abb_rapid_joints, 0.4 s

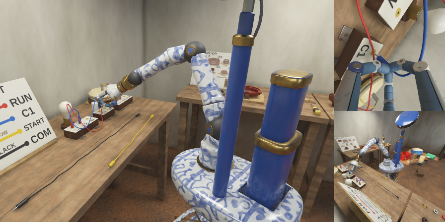R joints 19 30 37 100 52 8 -77, 684 191 99, 67 47 -58, 48 32 82, 0, tips 0 -7 130, 8 2 134, -8 3 134. Torso joints 358. Base. Camera -370 763 542, 64 -66 -39, -71 -70 3
MoveAbsJ [18.8,30.4,36.8,100.2,52.1,7.7,-77.5], vmax, fine, tool0;
g_MoveTo 0.4;
Set_thumb [0.0,-7.4,130.4];
Set_index [8.1,2.4,134.0];
Set_middle [-8.3,2.6,134.1];
Set_torso [358.0];
Set_base [0.0,0.0,0.0];

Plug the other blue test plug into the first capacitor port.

MoveAbsJ [19.5,30.4,37.9,101.1,52.2,6.6,-78.2], vmax, fine, tool0;
g_MoveTo 0.0;
Set_thumb [0.0,-1.2,126.1];
Set_index [-8.6,-4.8,120.6];
Set_middle [8.3,-4.6,120.7];
